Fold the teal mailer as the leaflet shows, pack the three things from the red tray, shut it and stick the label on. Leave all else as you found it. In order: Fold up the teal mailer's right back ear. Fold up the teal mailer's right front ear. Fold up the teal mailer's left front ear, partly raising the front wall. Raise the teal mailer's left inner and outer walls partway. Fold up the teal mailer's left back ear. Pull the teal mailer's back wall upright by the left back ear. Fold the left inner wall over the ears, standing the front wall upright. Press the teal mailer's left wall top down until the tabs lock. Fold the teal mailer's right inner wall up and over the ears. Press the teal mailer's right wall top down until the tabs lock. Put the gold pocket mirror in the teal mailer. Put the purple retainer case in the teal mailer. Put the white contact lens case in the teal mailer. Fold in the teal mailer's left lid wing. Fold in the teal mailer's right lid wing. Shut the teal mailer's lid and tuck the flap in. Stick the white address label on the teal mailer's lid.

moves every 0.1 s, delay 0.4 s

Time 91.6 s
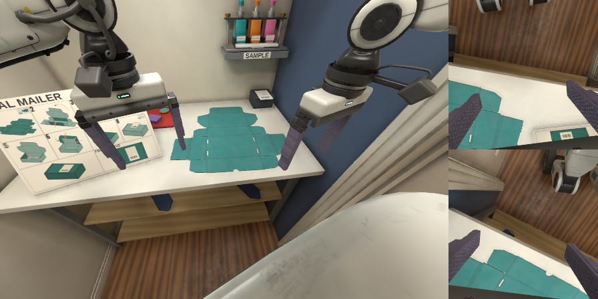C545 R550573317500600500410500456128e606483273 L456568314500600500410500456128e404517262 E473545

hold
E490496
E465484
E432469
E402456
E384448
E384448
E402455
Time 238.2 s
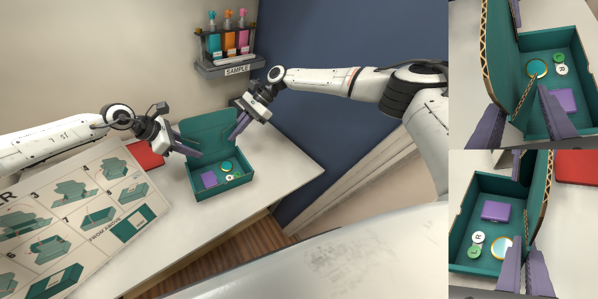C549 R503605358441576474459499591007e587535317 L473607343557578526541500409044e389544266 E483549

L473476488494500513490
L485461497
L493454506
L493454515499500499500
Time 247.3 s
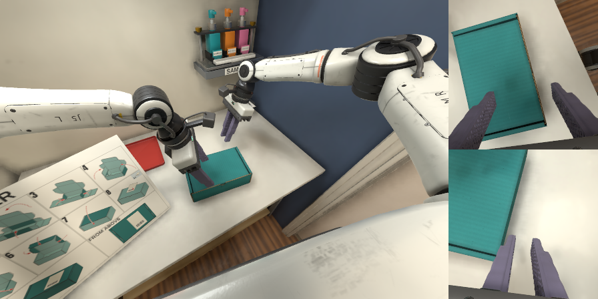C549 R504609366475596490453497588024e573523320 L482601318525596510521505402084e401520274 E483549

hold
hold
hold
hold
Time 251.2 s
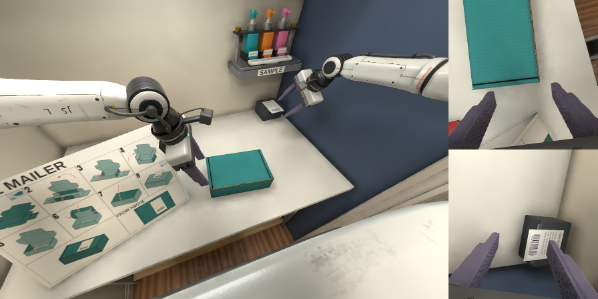C549 R572600411478582553473443577072e606531305 L482601317524597510521505402084e402520274 E483549

hold
hold
hold
R496509511500499500500
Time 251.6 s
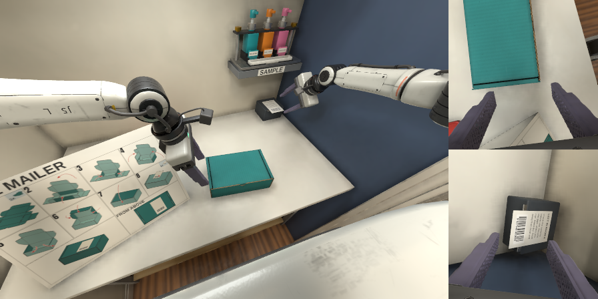C549 R573605419480577561477436573072e604534308 L482601317524597510521505402084e402520274 E483549

R492519522
R492524522
R494521517
R496515513
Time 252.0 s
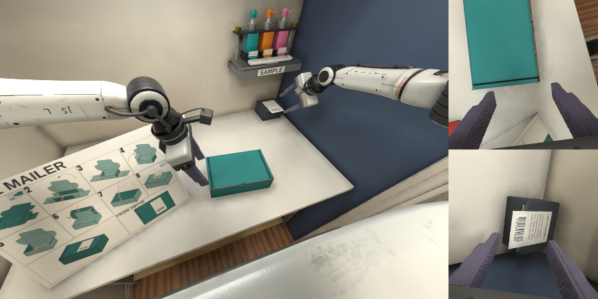C549 R573605420480577561476436573072e601535309 L482601317524597510521505402084e402520274 E483549

R497510509
R499506505
hold
R500499500
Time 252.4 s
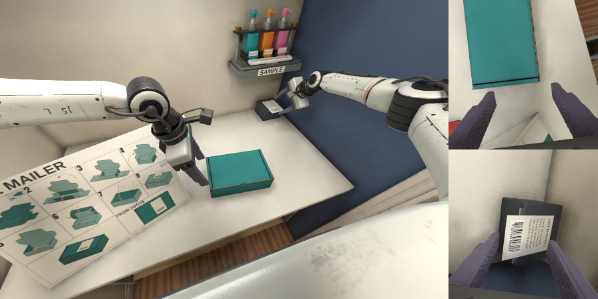C549 R570615429479577560476436573072e589544316 L482601317524597510521505402084e402520274 E483549

R500499500501500500460
R500500500500500500460
R500500500500500500460
hold
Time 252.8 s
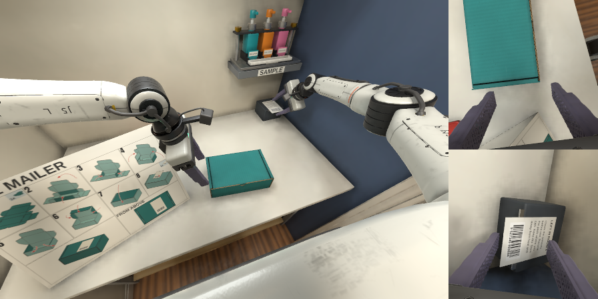C549 R569617430480577561476436573072e586546317 L482601317524597510521505402084e402520274 E483549

R500500500500500500460
R500500500500500500460
R500500501500500500468
hold
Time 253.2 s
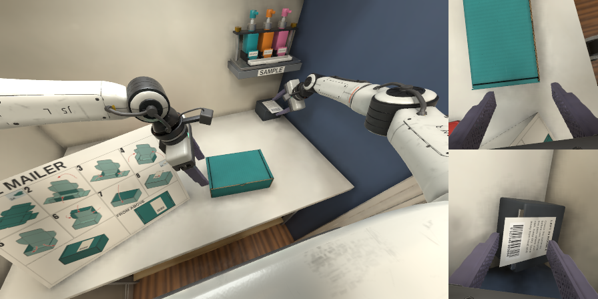C549 R569617430480577561476436573058e587546317 L482601317524597510521505402084e402520274 E483549

hold
hold
R500499500
R500493498
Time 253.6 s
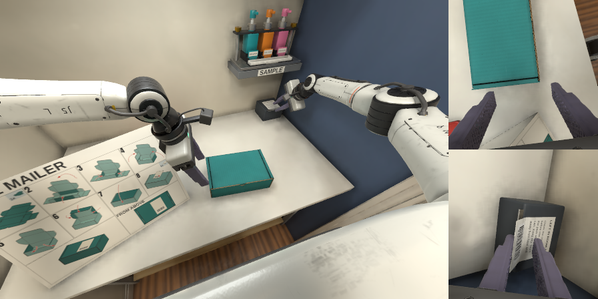C549 R570616430480577561476436573007e587546317 L482601317524597510521505402084e402520274 E483549

R501486495e512484497
R503479491
R503471492
R503469492
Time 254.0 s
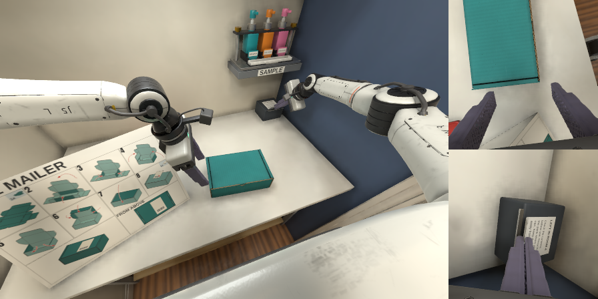C549 R570616430480577561476436573000e588545316 L482601317524597510521505402084e402520274 E483549

R503471493
R502482496
hold
R499501500
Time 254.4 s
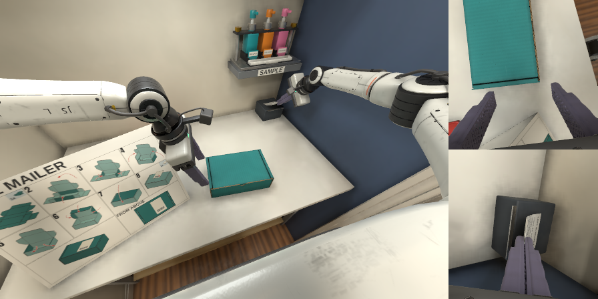C549 R570605427480576561476435572000e596535313 L482601317524597510521505402084e402520274 E483549

R499500500
R499498499 L500499500500500500460
R497488492 L500495500500500500460
R493478483 L500491500500500500460
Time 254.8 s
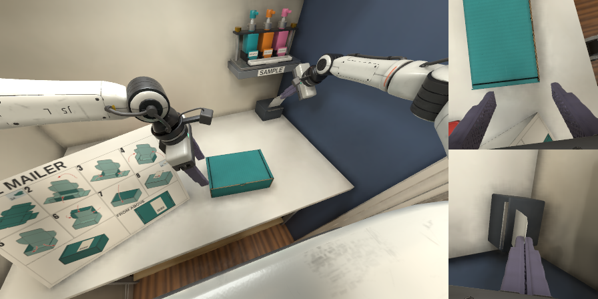C549 R571599426480577561476436573000e598533312 L482601317524597510521505402084e402520274 E483549

R479471472e519476484 L500489499
R464470464500499499500e516473483 L500489499500500500460
R456473459500494496500 L500489500500500500460
R454476458501489492500e509490490 L500489501500500500460
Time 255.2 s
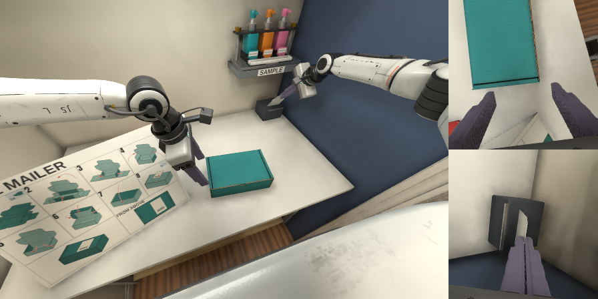C549 R570595423480576561476436573000e602529309 L482599317524597510521505402084e402519274 E483549

R454477458502487490500e505491493 L500489500500500500479
R454478457502486490500e499487497 L500489500
R455477456502486490500e496486499 L500489500
R457476455502486490500e493483500 L500490500
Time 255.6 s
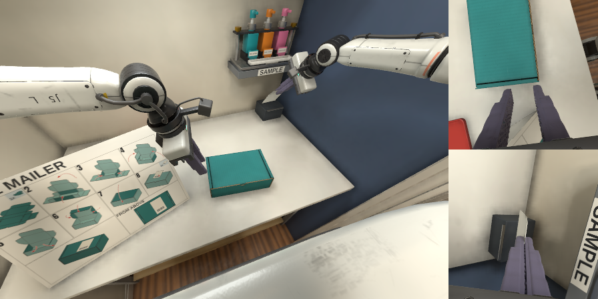C549 R554583407479577561469436570000e608520302 L482594317524597510521505402010e402517273 E483549

R462474453502486489500e493482499 L500494500
R469472450502486489500e495481496
R480473445501486490500e501482490
R489474441501486490500
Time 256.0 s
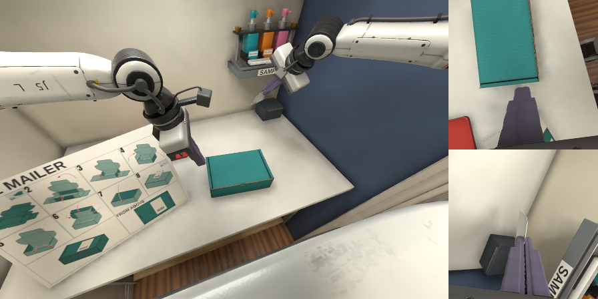C549 R534572388479577560446440559000e607514301 L482589317524597510521505402000e402515273 E483549

R491479438502486489500
R489483437502486489500
R486485436501486489500e495478491
R487487440501487490500e491475491
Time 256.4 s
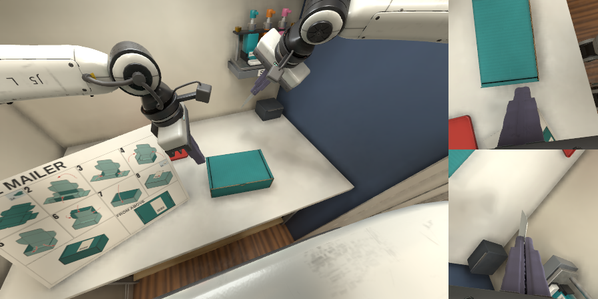C549 R523560365479578559426448543000e607507297 L482588317524597510521504402000e402514273 E483549

R492493463500492494500
R497499488499497497500
hold
hold
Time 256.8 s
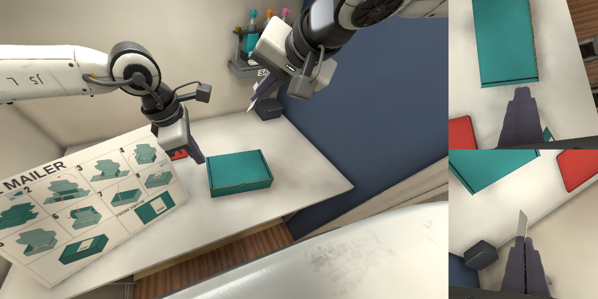C549 R518552337480579558411460524000e606498292 L482588317524597509521504402000e402514273 E483549

B500500499
B498500493
B495500483
B491500470
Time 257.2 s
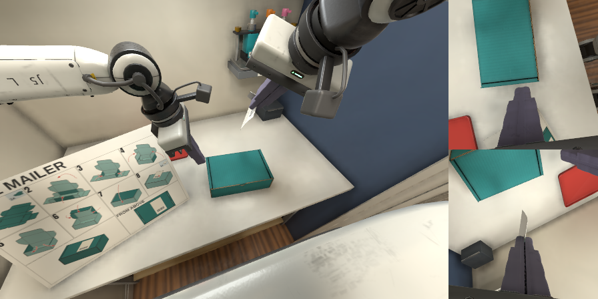C549 R516551331481580557409464520000e605497292 L482588317524597510521505402000e402514272 E483549

R502499499 L501500499 B487501458
L502500499 B484501448
B482501440
B481501434
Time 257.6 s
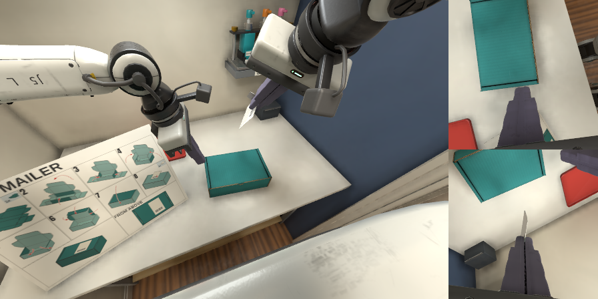C549 R516551331481580557409464520000e605497292 L482588317524597509521504402000e402514272 E483549

R501500500 B479501429
B478501426
B478502426
B479502429
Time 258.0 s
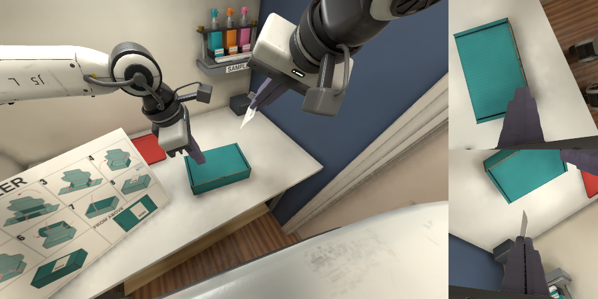C549 R517551331481580557409464520000e607497288 L482589317524597509521504402000e404515274 E483549

B480501433
B482501439
B484501446
R499500500 B487501456
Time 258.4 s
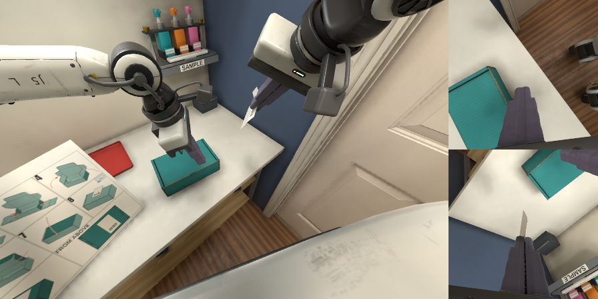C549 R517551331480580557409464520000e607497288 L482589317524597509521504402000e403514274 E483549

B491500467
B494500479
R499501501 L499500501
R498500500 L498500500
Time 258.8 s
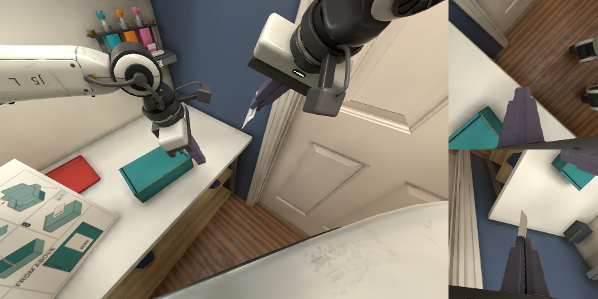C549 R517551331480580557409464520000e606497290 L482588317524597510521505402000e403514274 E483549

hold
hold
L501500500
hold
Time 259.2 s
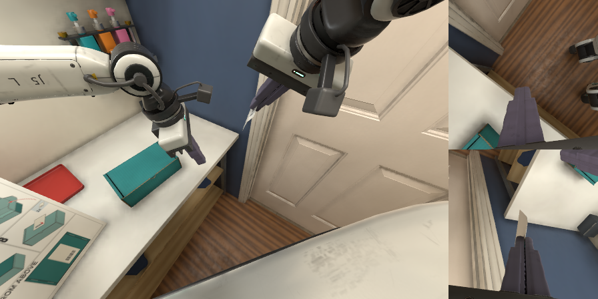C549 R517551331481580557409464520000e604497293 L482588317524597510521505402000e401514273 E483549

hold
E501500
E516500
E545500
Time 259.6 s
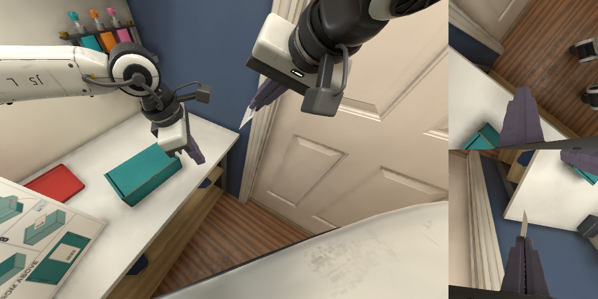C549 R516551331481580557409464520000e605497292 L482588317524597510521505402000e401515273 E483549

E578500
E604500
E613500
E604500
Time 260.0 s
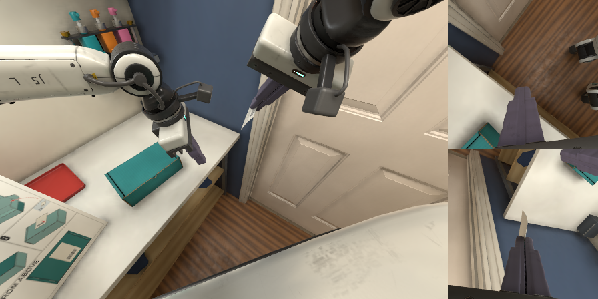C549 R520551330483580557410464523000e607497288 L485588318524597509517505402000e403515276 E485549

E576500
hold
hold
hold
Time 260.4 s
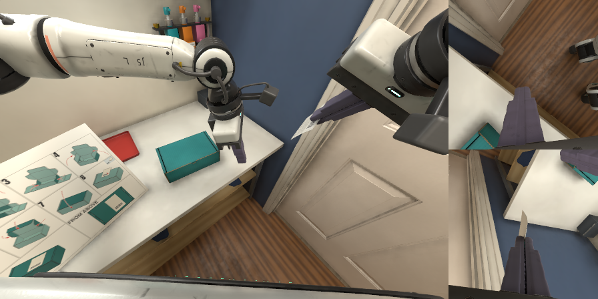C549 R559551312509580559428464559000e620497237 L522589315526597498474505404000e430515312 E510549

hold
hold
hold
hold
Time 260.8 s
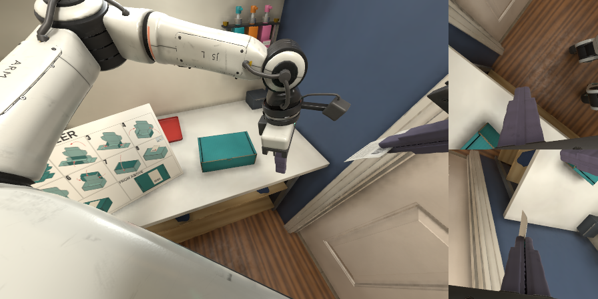C549 R574551298520580556441464572000e619497213 L538589309525597493455505411000e447515324 E521549

R486496512503501505500 L492486517502508502500
R472494524505502510500 L483474535504516504500
R464506532506503511500 L476482547504518505500
R460521535506503511500e485493539 L472496554503519506500
R459529536506502512500e483497542 L471502558504519505500
R458530536507502512500 L471502559505519505500
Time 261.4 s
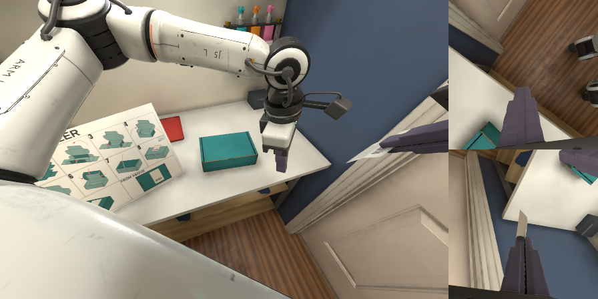C549 R570550301517579558444459572000e617495217 L536584314522597493447506415000e445513324 E521549

R458530535507502512500 L470502559505519505500
R459530536507502512500 L471502558505519505500
R459530536507502512500 L471502558505519506500
R458530536507502511500e482539547 L472505556505518506500
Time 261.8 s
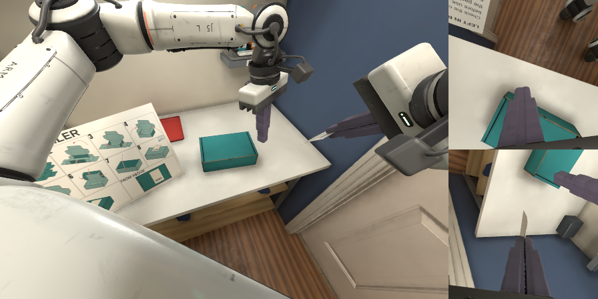C549 R552559317506576565456444570000e609494236 L524582338513599493425505434000e442517325 E521549

R458529536507502511500e485560546 L476517550504514504500
R459529536507502512500e487576539 L481526540503509503500
R460531536507503512500e485584530 L490520522502505501500
R462533534507503511500e479586520 L498507507
